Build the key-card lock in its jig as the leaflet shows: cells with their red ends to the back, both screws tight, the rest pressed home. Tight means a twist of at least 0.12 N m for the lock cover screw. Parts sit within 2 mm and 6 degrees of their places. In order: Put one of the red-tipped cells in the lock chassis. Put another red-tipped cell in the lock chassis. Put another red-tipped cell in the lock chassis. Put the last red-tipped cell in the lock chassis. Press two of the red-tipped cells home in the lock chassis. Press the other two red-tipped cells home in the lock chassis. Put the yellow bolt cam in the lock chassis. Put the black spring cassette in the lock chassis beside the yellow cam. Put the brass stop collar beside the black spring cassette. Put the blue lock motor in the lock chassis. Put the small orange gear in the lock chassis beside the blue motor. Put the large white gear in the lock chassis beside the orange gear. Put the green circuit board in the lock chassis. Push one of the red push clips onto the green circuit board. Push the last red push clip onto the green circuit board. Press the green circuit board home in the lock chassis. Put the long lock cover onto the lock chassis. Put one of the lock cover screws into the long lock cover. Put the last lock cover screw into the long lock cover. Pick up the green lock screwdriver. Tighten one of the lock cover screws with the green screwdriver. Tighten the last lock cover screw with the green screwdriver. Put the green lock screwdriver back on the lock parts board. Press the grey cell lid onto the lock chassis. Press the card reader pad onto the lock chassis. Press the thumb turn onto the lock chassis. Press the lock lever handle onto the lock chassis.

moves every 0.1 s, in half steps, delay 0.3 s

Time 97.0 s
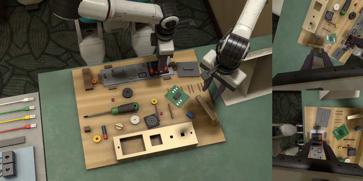C563 R533760411501600500518500402049e463667399 L572742369500600500428500569034e602671438

R500514500
R500508500
hold
hold
hold
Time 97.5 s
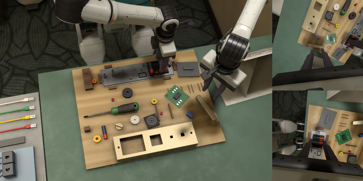C563 R533764411501600500521500402049e464669398 L572742369500600500428499569034e602671438

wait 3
R500502500
R499504498
R499508498501502502500
R500510500
R500512500
R500512500
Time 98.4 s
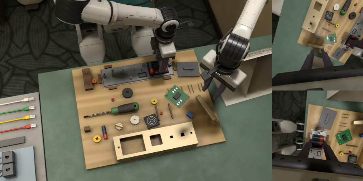C563 R533766411500600500520500402049e464670398 L572742369500600500428499569034e602671438

R500512500
R500510500
R500508500
hold
hold
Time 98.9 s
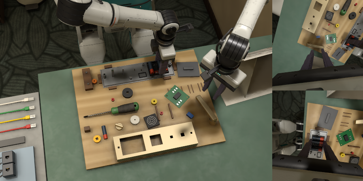C563 R533768411500600500520500402049e465671398 L572742369500600500428500569034e602671438

R500502500
R500500500500500500510
R500500500500500500506
hold
hold
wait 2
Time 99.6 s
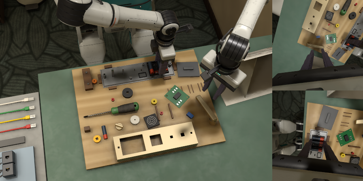C563 R533768411500600500520500402059e465671398 L572742369500600500428499569034e602671438

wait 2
R500494500
R500488500
R497480497e497482503
R492476490
R480476473
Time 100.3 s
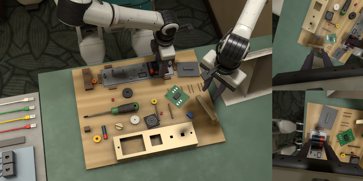C563 R533767411500600500520500402055e465671398 L572742369500600500428499569034e602671438

R467482456500500500504
R450488438
R441494425
R437496418
R435498416501498502500
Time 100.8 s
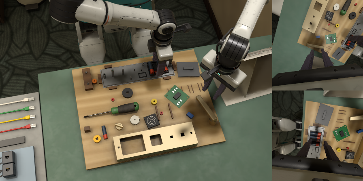C563 R527762403500600500521500402055e456667396 L572742369500600500428499569034e602671438

R433498417
R435498416
R435496416498500501500
R435496416
R435498416
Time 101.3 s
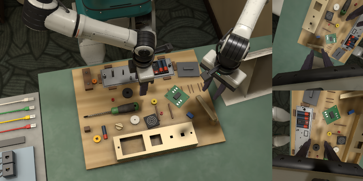C563 R510761381500600501521501402059e438669391 L572742369499600500428499569034e602671438

R436498416500498500500e466508499
R438498419
R444496426
R453498440
R464498455
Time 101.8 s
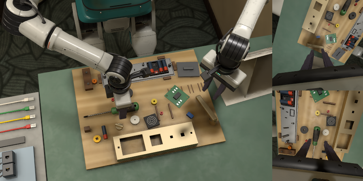C563 R492760357500600500522500403059e427672390 L572742369500600500428499569034e602671438

R477498468
R487498479
R493500492
hold
R500500500
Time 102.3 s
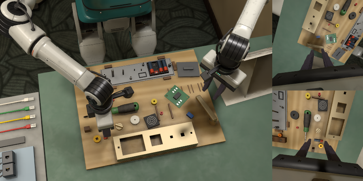C563 R482759344500600500522500403059e425675389 L572742369500600500428500569034e602671438

hold
hold
R500508500
R500516500
R500528500
R500536500
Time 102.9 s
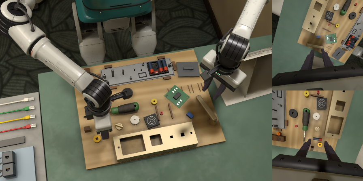C563 R482760343500600500522500403059e425675389 L572742369500600500428499569034e602671438

R500534500
R500528500
R500520500
R500516500
R500510500
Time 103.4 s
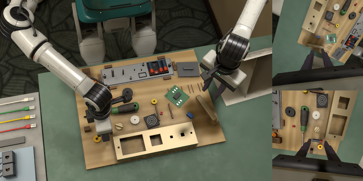C563 R482768343500600500522500403059e426679389 L572742369500600500428499569034e602671438

R500506500
hold
hold
R500500500
hold
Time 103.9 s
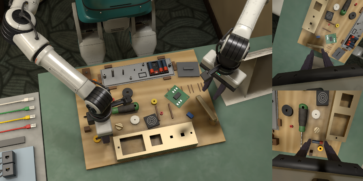C563 R482771343500600500522500403059e426681388 L572742369500600500428499569034e602671438

R500500500500498500480
hold
hold
hold
hold
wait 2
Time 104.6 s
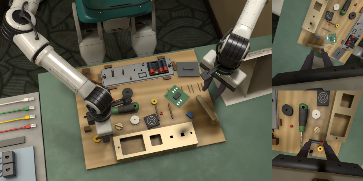C563 R482771343500600500523500403049e426681388 L572742369500600500428499569034e602671438

hold
R500490500
R500478500
R504462505
R509454514
R522458529
R535472549
R550484568e515470506
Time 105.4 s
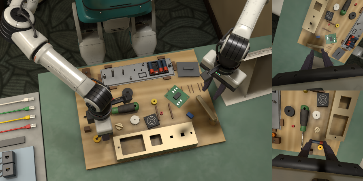C563 R483763345500600500523500403049e425677389 L572742369500600500428499569034e602671438

R559492582500502500500
R563498589
R565498590
R565498590
R565498590
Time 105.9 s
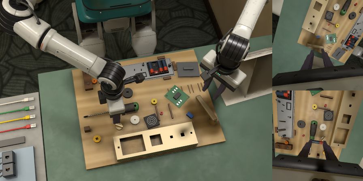C563 R494759361500600499522499403049e429670390 L572742369500600500428499569034e602671438

R564498591
R564498591
R565498590e566484516
R565500588
R558502580500502500500
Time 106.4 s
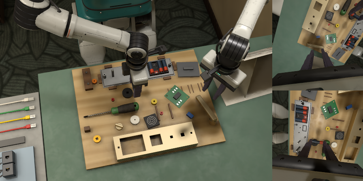C563 R512759386500600499522499403049e443666392 L572742369500600500428499569034e602671438

R547506567
R532512546
R520518527
R510520511
R503520503
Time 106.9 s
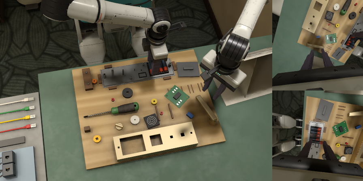C563 R527760408499600499521499402049e459665398 L572742369500600500428499569034e602671438

R500516500
R497510499
hold
R500500500
hold
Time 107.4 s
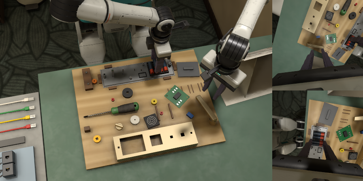C563 R528764410499600499521500402049e461667398 L572742369500600500428499569034e602671438

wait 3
R500502500
R502504499
R502506499502502499500
R502508499
R500510500
R500512500
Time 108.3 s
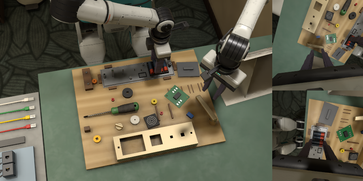C563 R529765410500600500521500402049e461668397 L572742369500600500428499569034e602671438

R500514500
R500510500
R500508500
hold
hold
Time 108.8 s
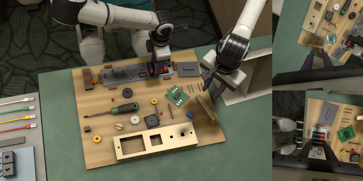C563 R529768410500600500521500402049e462669397 L572742369500600500428500569034e602671438

R500502500
R500500500500500500510
R500500500500500500506
hold
hold
hold
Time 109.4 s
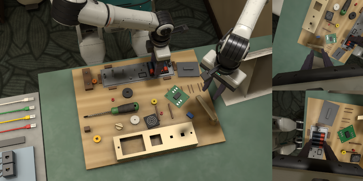C563 R529768410500600500521500402049e462669397 L572742369500600500428499569034e602671438

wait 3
R500496500
R500490500
R498484501
R498482501500500500473
R497486499
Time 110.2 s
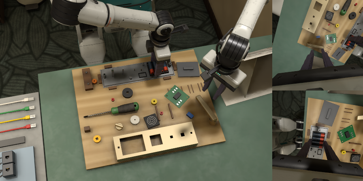C563 R529767410500600500521500402055e461669397 L572742369500600500428499569034e602671438

R496494499
R496500499
R495502497
R493502498
R494504500
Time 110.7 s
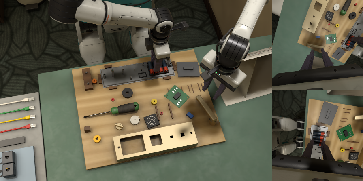C563 R528764410500600500521500402028e460667397 L572742369500600500428499569034e602671438

R497508499
R497512499
R498514501
R498516501
R498520501
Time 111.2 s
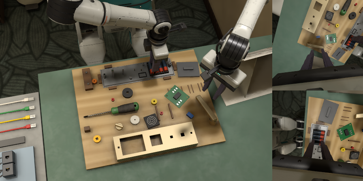C563 R526766409500600500521500402028e459668397 L572742369500600500428499569034e602671438

R498522501
R498520501500500500500
R498522501
hold
hold
R498516501
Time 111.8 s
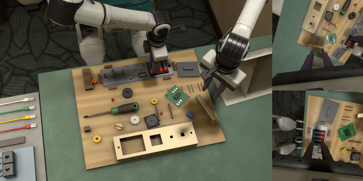C563 R526768409500600500521500402028e459669396 L572742370500600500428500569034e602671438

R500508500
R503498501
R509486503
R525484506
R539490508
R537500509
R527506506
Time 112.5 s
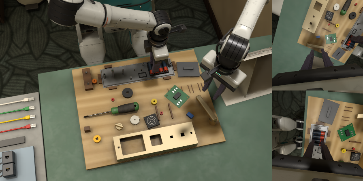C563 R529766410500600500521500402028e461668397 L572742369500600500428499569034e602671438

R516512503
R506516500
R500520500
R497522499
R497520499
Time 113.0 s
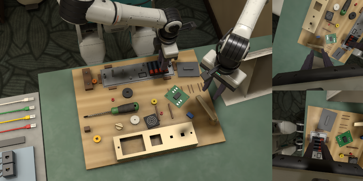C563 R535767411500600500521500402028e467671399 L572741369500600500428500569034e602671438

R497522499
hold
hold
R497510499
R497498499500498500500
R496478493500494500500e494482502
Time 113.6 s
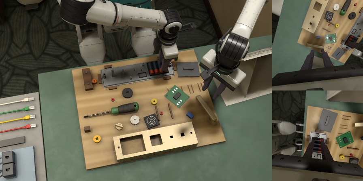C563 R536768411500600500521500402028e467672399 L572741370500600500428500569034e602671438

R496458487500488500504
R493460473500474500500
R489474455500460500500
R484488440500444500500
R483498430500434500500
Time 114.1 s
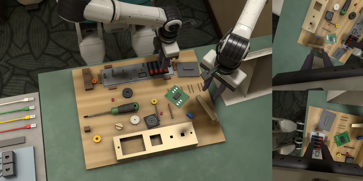C563 R535761408500600500531500405028e464668399 L572741369500600500428499569034e602671438

R482504426500430500500
R481504424498428501500
R482504426498430501500
R484504432500434500500
R485504442500444500500
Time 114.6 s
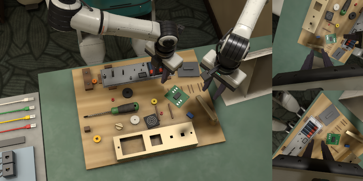C563 R530760389500600500580500440032e457674394 L572742369500600500428500569034e602671438

R489502455498456501500
R493502471498470501500
R496502482500484500500
R497500491500492500500
hold
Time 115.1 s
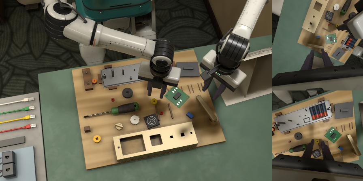C563 R527761375500600500598500482032e455679393 L572742369500600500428500569034e602671438

R500500500
hold
hold
R500508500500494500500
R500518500500486500500
R500528500498478501500
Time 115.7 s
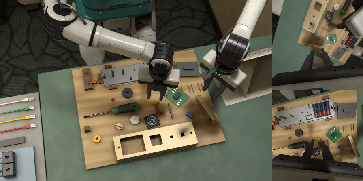C563 R526761374500600500599500487032e455679392 L572742369500600500428499569034e602671438

R502534499498474501500
R500534500500478500500
R500528500500486500500
R500522500500492500500
R500516500
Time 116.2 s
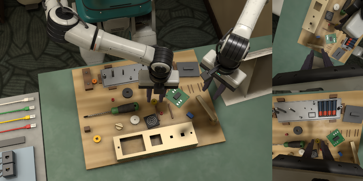C563 R526769374500600500600500506032e456684392 L572742369500600500428499569034e602671438

R500510500
R500506500
hold
hold
hold
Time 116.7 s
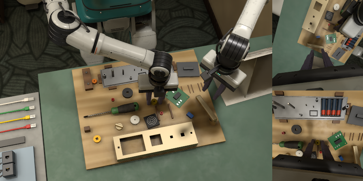C563 R527772374500600500600500508032e456686392 L572742369500600500428499569034e602671438

R500500500500500500480
hold
hold
hold
hold
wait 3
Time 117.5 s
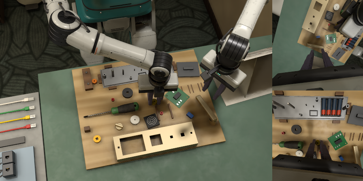C563 R526772374500600500600500508021e456686392 L572742369500600500428499569034e602671438

R500496500
R500492500
R497486503500502500500
R490482509500504500500
R477476525500510500500e468472494
R462474538500516500500e453462492
R445472556502520499500e441456492
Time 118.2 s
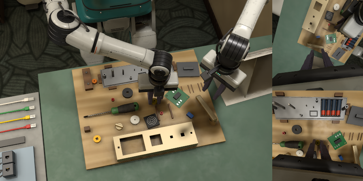C563 R526770375500600500600500507021e455684392 L572742369500600500428499569034e602671438

R432470569502526499500
R426466575503530501500
R426468575503528501500
R436474567503524501500
R449482555503520501500
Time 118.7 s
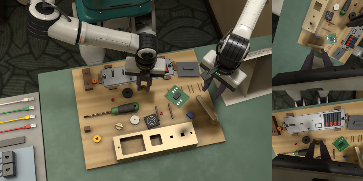C563 R510761390501600499599499486021e438672390 L572742369499600500428499569034e602671438

R466494537503514501500
R480504521503508501500
R492508507501504502500
R499510503
R500508500
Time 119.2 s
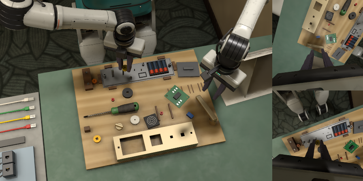C563 R498758403501600500595499470021e427667391 L572742369499600500428499569034e602671438

R500506500
hold
hold
hold
hold
